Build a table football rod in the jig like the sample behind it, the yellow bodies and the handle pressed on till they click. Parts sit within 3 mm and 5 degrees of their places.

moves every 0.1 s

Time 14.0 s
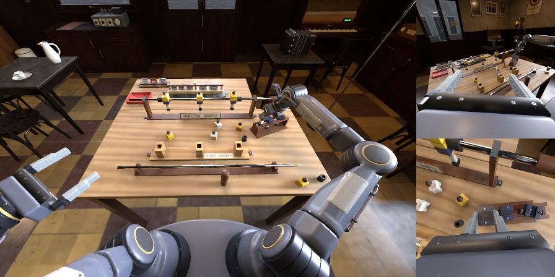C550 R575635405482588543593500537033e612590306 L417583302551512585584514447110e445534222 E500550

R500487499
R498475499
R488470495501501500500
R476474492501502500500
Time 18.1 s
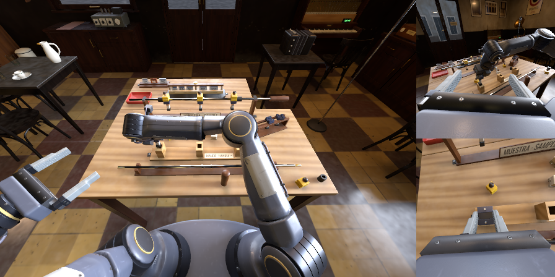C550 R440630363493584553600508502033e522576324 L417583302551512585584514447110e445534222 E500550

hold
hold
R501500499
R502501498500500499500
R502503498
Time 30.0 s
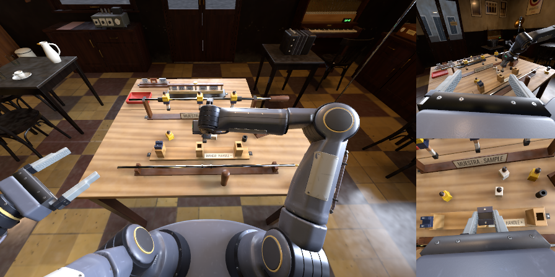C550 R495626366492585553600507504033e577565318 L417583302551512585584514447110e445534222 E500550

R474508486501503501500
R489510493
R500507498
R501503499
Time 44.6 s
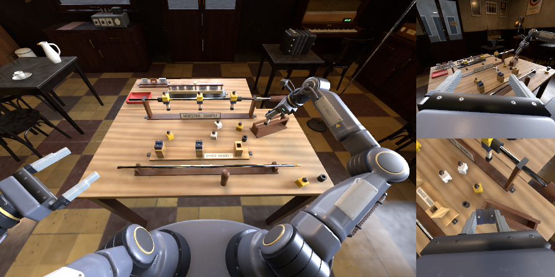C550 R576624394461586533562498579039e617590300 L417583302551512585584514447110e445534222 E500550

R457500464502477501500
R458500464502477501500
R456500463502477501500
R457500464502478501500
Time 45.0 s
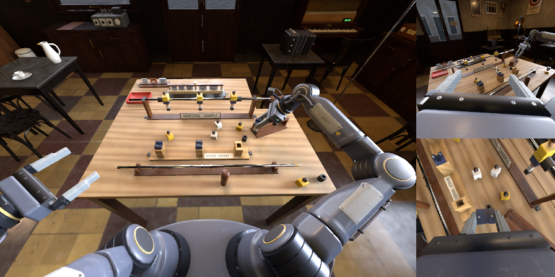C550 R558625379452585521533495594039e619592298 L417583302551512585584514447110e444534222 E500550

R458501465501478501500
R459503465501479500500
R463505468502481500500e497510508
R477508479501487501500
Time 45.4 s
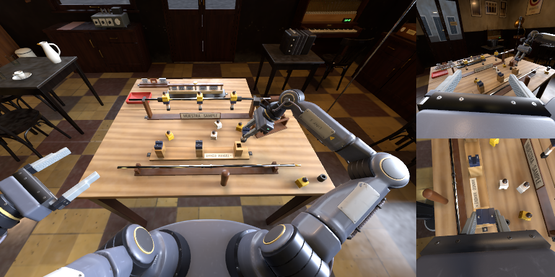C550 R541626365448585508504493600039e618594300 L417583302551512585584514447110e445534222 E500550

R490510491
R499507498500499500500
hold
hold
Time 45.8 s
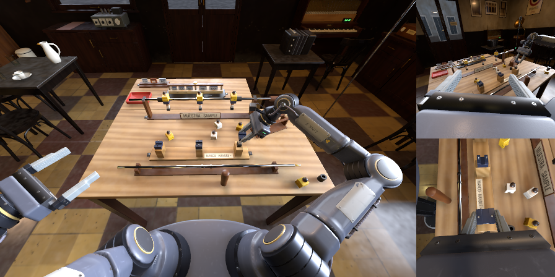C550 R539629363447585505499493600039e618597301 L417583302551512585584514447110e445534222 E500550

hold
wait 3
R499501499
R499502499
R499503499
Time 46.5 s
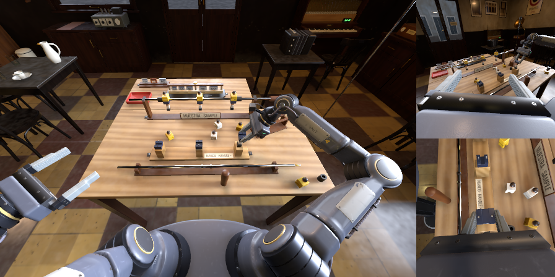C550 R539630363447584506499493600039e618597301 L417583302551512585584514447110e445534222 E500550

R500503499
R502503497
R503502496
R500504499497501497500
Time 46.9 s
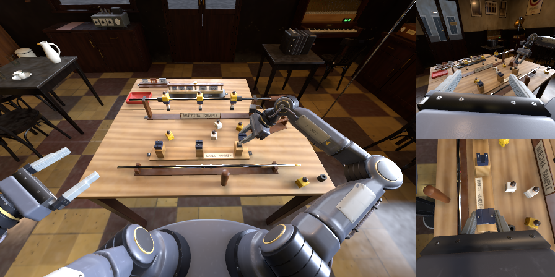C550 R539631363447584506499492600039e619598300 L417583302551512585584514447110e445534222 E500550

R496507502494500495500
R496506502495500495500
hold
hold
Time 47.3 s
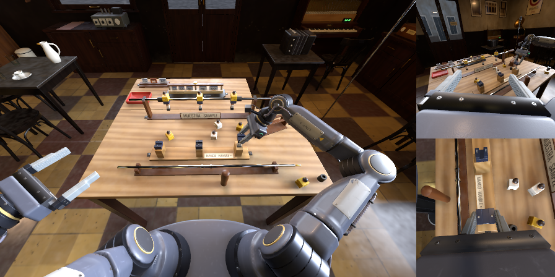C550 R538634364451587502499498600039e616596304 L417583302551512585584514447110e445534222 E500550

hold
R499513500499500499500
R498526500498500498500
R498529500
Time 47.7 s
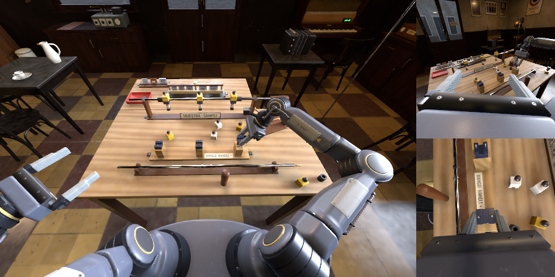C550 R538639364452588500499499600039e616598305 L417583302551512585584514447110e445534222 E500550

R499522500499500499515
R500512499
hold
R500499499
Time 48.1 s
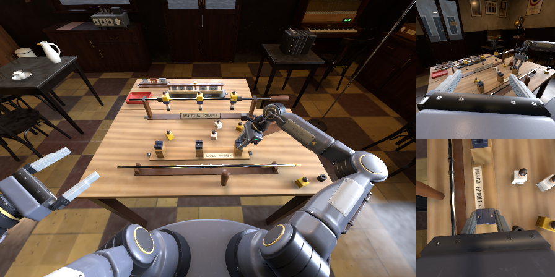C550 R538645364453588499499500600048e616601305 L417583302551512585584514447110e445534222 E500550

hold
hold
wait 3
L499501501
L498502503499499501500
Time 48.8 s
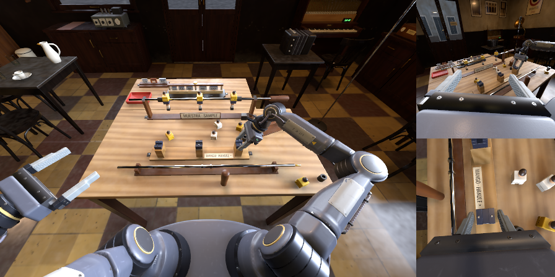C550 R538645364453588499499500600054e616601305 L417583303551512585584514447110e444533222 E500550

L497504506498498503500
L496505509497498504500e500497505
L495507513496497505500e499496509
L493510516496496505500e498496510
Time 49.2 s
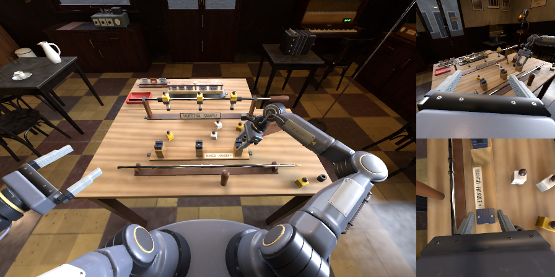C550 R538645364453588499499500600054e616601305 L415586307548519586585516449110e444533224 E500550

L492512518495496506500e497497510
L491513520495496507500e497497511
L490514523494495509500e497497512
L489516525494494509500e497497513
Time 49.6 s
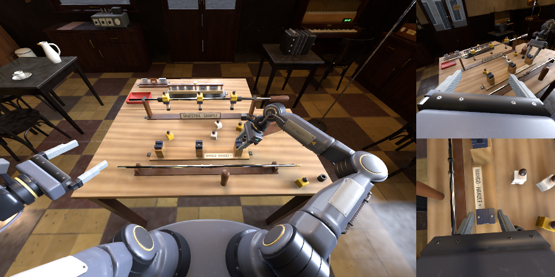C550 R538645364453588499499500600054e616601305 L412591316540530587586522453110e443531229 E500550

L489517525494494510500e495496514
L488519526493494510500e494497514
L488520527493494511500e493497515
L488520528493493511500e492498516
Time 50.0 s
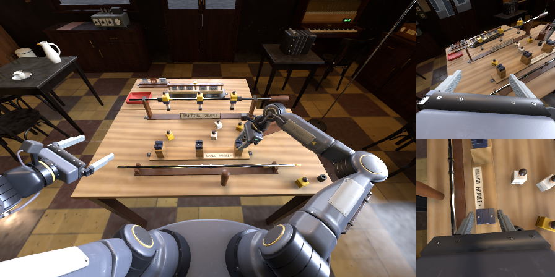C550 R538645364453588499499500600054e616601305 L407599328528543586585530457110e440530235 E500550

L488519527494493511500e491498516
L488520527494493512500e489499516
L489521527494493512500e488499516
L491519526494493511500e487500516
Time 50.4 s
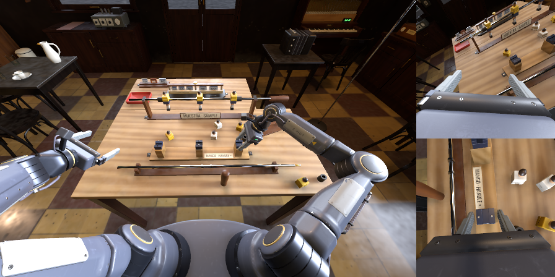C550 R538645364453588500499500600054e616601305 L402608340511555583583540463110e435529242 E500550

L492518524494492511500e486501516
L492517522494492511500e484502515
L494516520495492511500e483503514
L496513518496492510500e482505513
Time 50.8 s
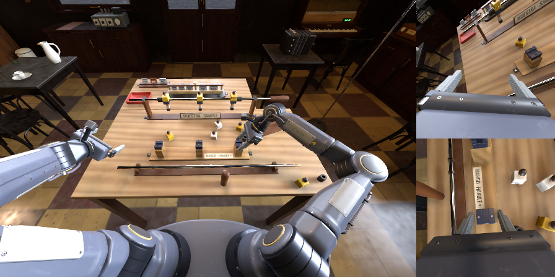C550 R538645364453588500499500600054e616601305 L399616350493562578580550468110e428530248 E500550

L497511515496492509500e481505512
L498507513496492509500
L498505510495491509500
L499501507497491508500e478508507
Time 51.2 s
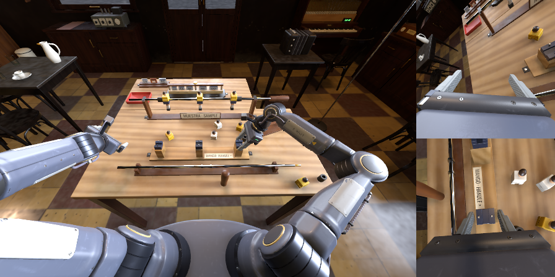C550 R538645364453588499499500600054e616601305 L398620356475565572576559473110e420533253 E500550

L499499504497491506500e476510506
L497498500497490505500e474512504
L498497498497490502500e472514503
L496497495497489499500e469517501
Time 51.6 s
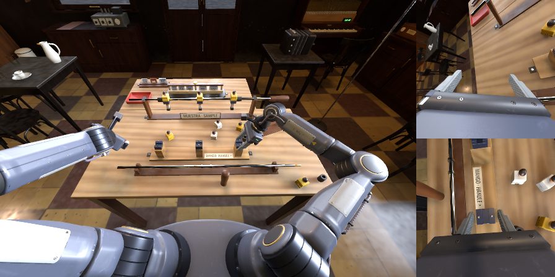C550 R538645364453588499499500600054e616601305 L397619357461566565576563481110e410537254 E500550

L493497492497487496500e464522499
L491497489498487492500e462526495
L488498485498486489500e461530490
L486497482498486487500e463533486
